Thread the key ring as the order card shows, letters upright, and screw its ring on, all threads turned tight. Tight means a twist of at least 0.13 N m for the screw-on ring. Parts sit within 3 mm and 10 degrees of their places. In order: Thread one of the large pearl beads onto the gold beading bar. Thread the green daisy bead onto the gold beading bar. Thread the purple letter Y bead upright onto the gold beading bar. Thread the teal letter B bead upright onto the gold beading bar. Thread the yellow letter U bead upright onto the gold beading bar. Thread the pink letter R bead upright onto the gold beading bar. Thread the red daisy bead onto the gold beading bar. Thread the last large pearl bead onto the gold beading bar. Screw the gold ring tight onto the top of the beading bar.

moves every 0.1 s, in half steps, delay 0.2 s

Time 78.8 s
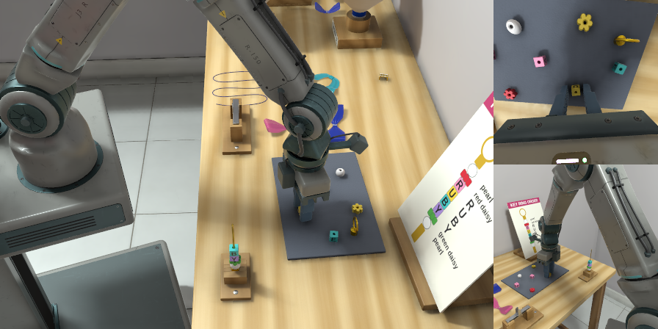C544 R521697419500600500526500404025e463577444

hold
R500498500500500500475
hold
hold
hold
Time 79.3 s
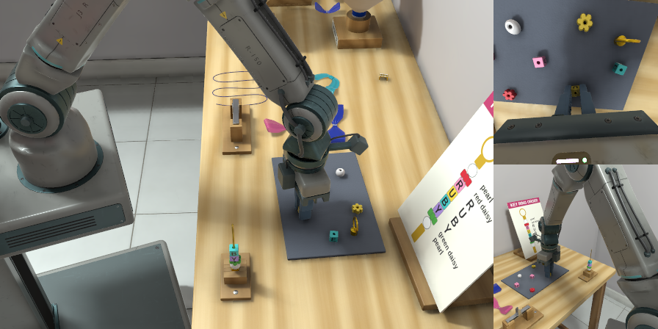C544 R521697419500600500526500404013e463577444

R497488497
R493464492500502500500
R482440481500506500500
R472426470500508500500
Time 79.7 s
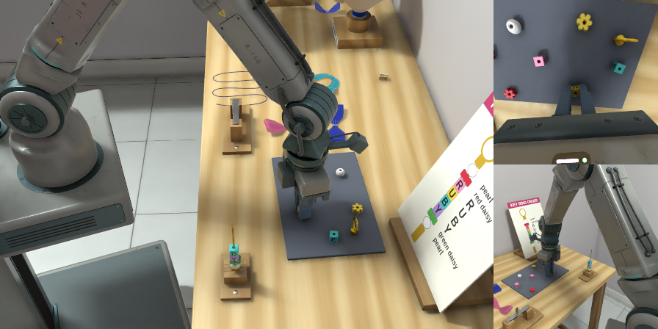C544 R521695418500600500526500403013e462577444

R462424460500510500500
R458426454500512500500
R454430449501514502500
R450434444501512502500
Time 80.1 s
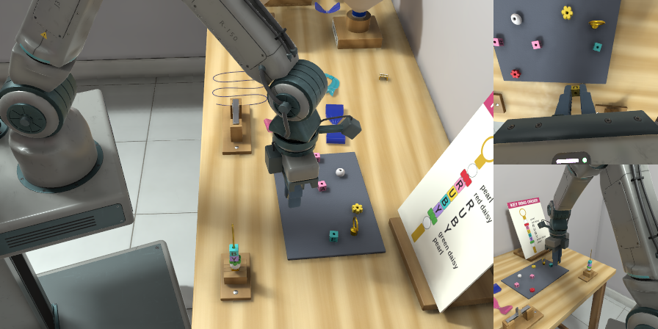C544 R514679411501600500520500402013e452570443

R447440441500512500500
R444448439500512500500
R444458439500512500500
R448470444500510500500
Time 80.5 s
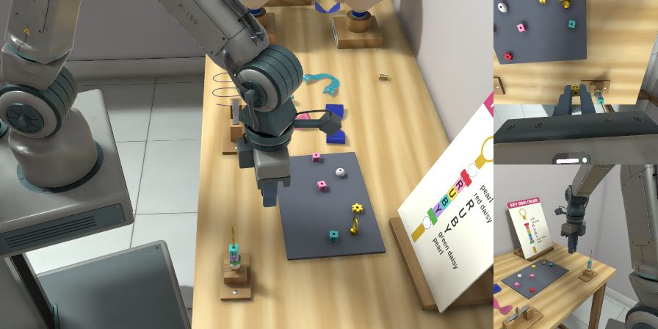C544 R503666399501600500510500401013e440564441

R455482452501508502500
R464492460501506502500
R477500472498504501500
R490502489
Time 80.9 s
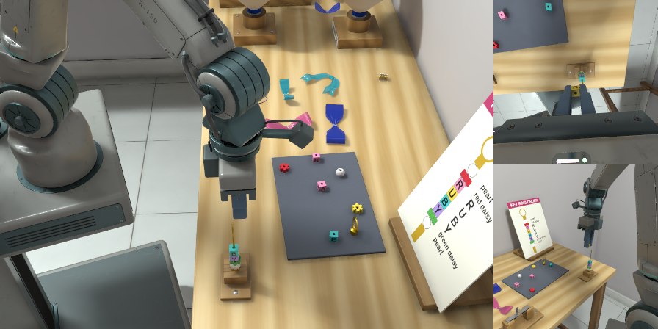C544 R493660388501600501503501400013e433562438

R497500499
R500500500
hold
R500506500
R502514499
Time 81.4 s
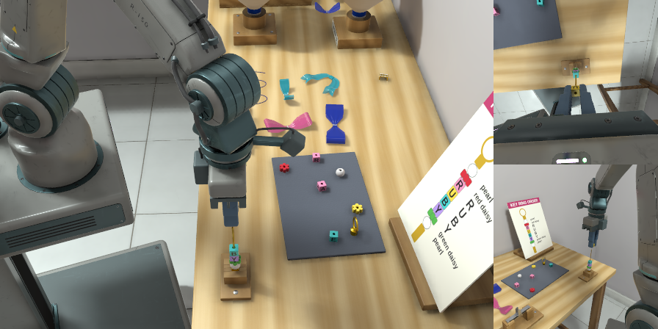C544 R490660385500600500502500400013e432561438

R502520499
R500520500
R500526500
R500540500
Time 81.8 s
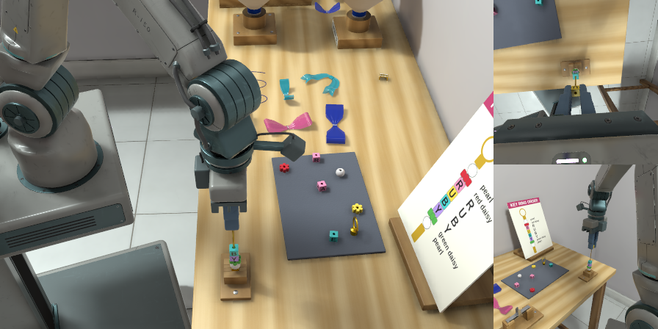C544 R491663385500600500502500400013e434562437

R500550500
R500552500
R500544500
R500530500
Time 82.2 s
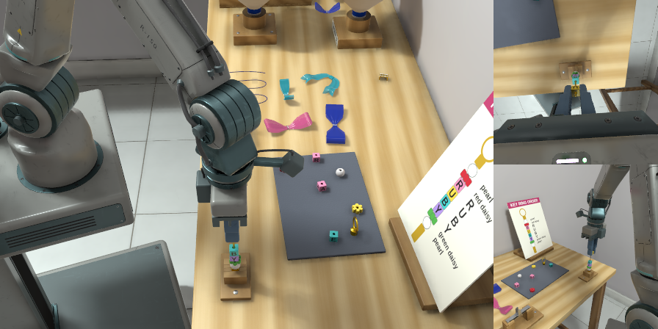C544 R491671385500600500502500400013e438564436

R500514500
hold
R500502500
hold
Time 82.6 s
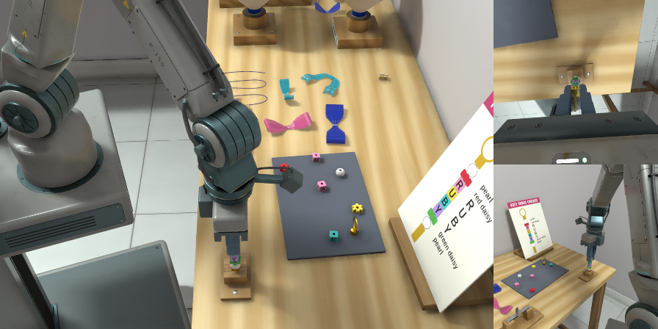C544 R491678385500600500502500400013e441565435

hold
R500500500500500500512
hold
hold
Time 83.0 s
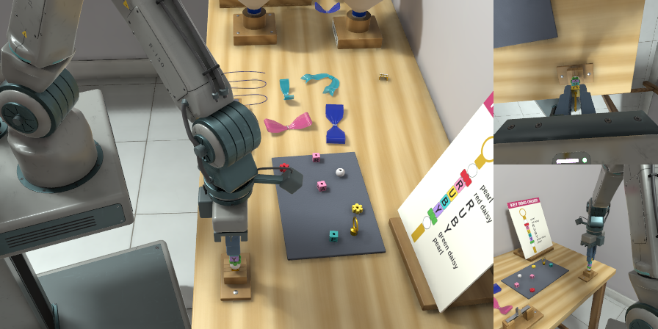C544 R491678385501600500502500400013e441565434

R500500500
R515498501
R544496503
R565498526
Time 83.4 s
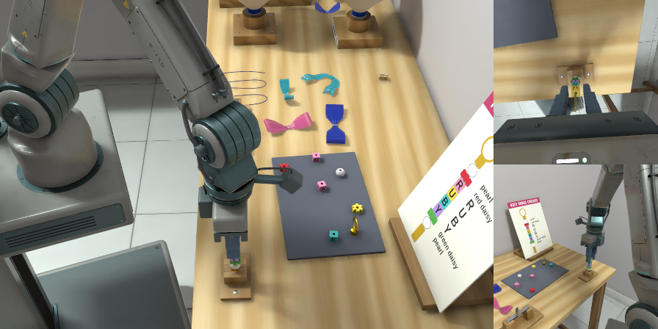C544 R491678385501600500502500400025e441565434

R565504562
R558508590
R551512601500502500500
R547516602
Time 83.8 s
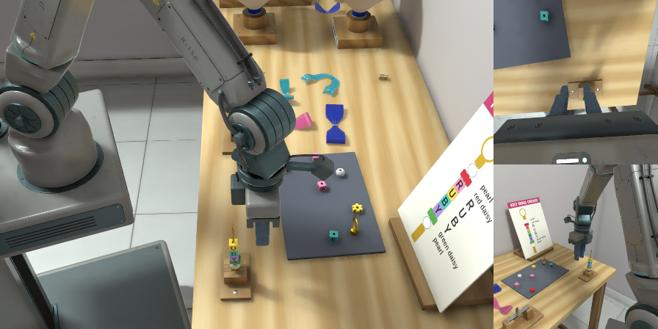C544 R503678394500600500502500400025e446567436

R546516603
R546516603
R545518603
R544520603e525516546
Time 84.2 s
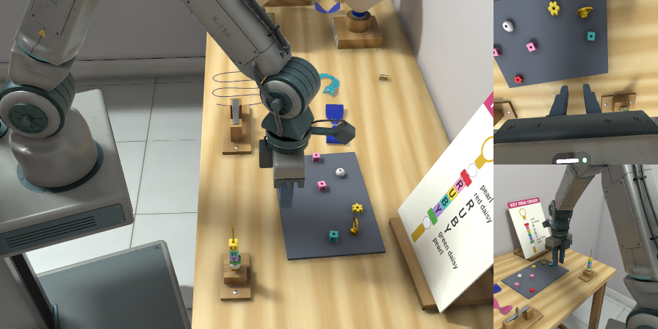C544 R514681416500600500501500400025e450569445

R543520601e526518548
R541522596
R538524588
R531524574
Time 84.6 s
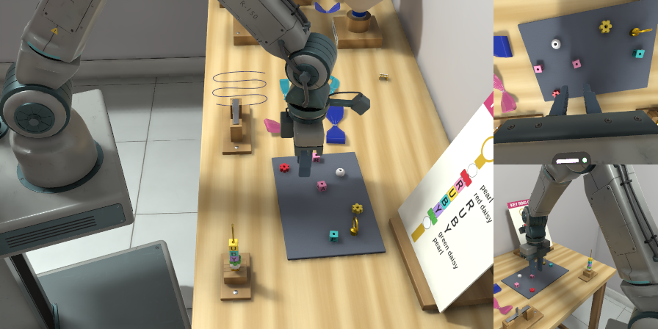C544 R523685438500600500501500400025e455572454

R525520557
R515514537
hold
R501502504500502500500
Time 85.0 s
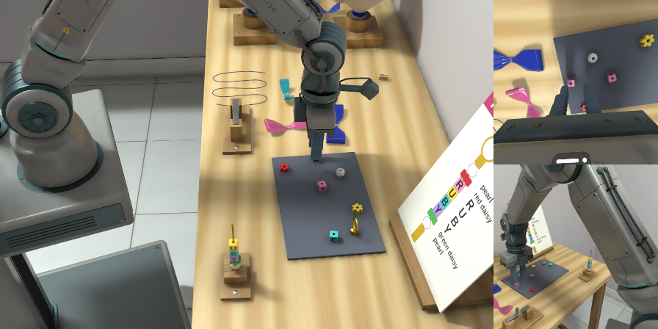C544 R529690452500600500501500400025e461576461

hold
hold
R502516499
R502532499500498500500
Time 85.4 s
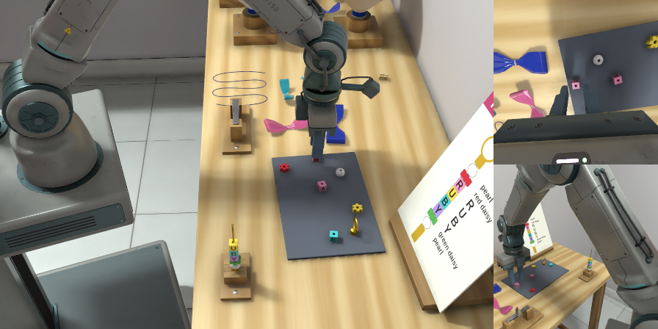C544 R530691453500600500501500400025e461577462

R500534500
R499520498
R499508498
R500504500
